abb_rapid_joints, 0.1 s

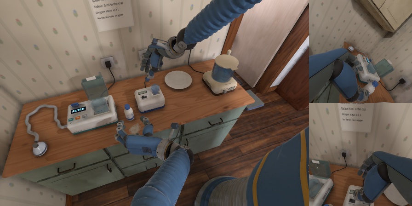R joints 139 -17 -9 102 12 2 59, 826 -249 1049, 34 32 -88, 64 -77 -3, 60, tips 27 32 198, 41 118 199, 11 118 199, -19 65 105. L joints 95 14 45 106 3 79 30, 780 1 925, 69 -63 -35, -67 -74 1, 80, tips 27 -21 198, 42 -128 200, 11 -127 199, -18 -65 107. Torso joints 283. Camera 463 306 1590, 32 -55 -77, -89 -46 -4
T_ROB_R: MoveAbsJ [139.5,-16.6,-9.0,102.2,11.6,2.4,59.0], vmax, fine, tool0;
T_ROB_R: g_MoveTo 60.3;
T_ROB_R: Set_thumb [26.8,32.0,197.6];
T_ROB_R: Set_index [41.5,118.3,199.3];
T_ROB_R: Set_middle [11.3,118.2,199.0];
T_ROB_R: Set_ring [-18.6,64.8,105.1];
T_ROB_L: MoveAbsJ [94.8,14.4,45.3,106.0,2.8,78.8,29.6], vmax, fine, tool0;
T_ROB_L: g_MoveTo 80.2;
T_ROB_L: Set_thumb [26.6,-21.4,198.1];
T_ROB_L: Set_index [41.8,-127.6,199.6];
T_ROB_L: Set_middle [11.2,-127.5,199.4];
T_ROB_L: Set_ring [-18.5,-64.6,106.5];
Set_torso [282.7];

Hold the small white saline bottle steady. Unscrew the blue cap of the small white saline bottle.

T_ROB_R: MoveAbsJ [136.8,-24.2,-12.1,94.5,3.8,-8.9,73.5], vmax, fine, tool0;
T_ROB_R: g_MoveTo 65.7;
T_ROB_R: Set_thumb [26.8,28.8,198.0];
T_ROB_R: Set_index [41.6,120.5,199.5];
T_ROB_R: Set_middle [11.4,120.6,199.3];
T_ROB_R: Set_ring [-18.6,64.5,106.8];
T_ROB_L: MoveAbsJ [93.2,12.3,45.6,102.3,3.7,78.5,29.4], vmax, fine, tool0;
T_ROB_L: g_MoveTo 80.5;
T_ROB_L: Set_thumb [26.7,-20.9,198.1];
T_ROB_L: Set_index [41.8,-127.9,199.6];
T_ROB_L: Set_middle [11.5,-127.7,199.5];
T_ROB_L: Set_ring [-18.4,-64.6,106.4];
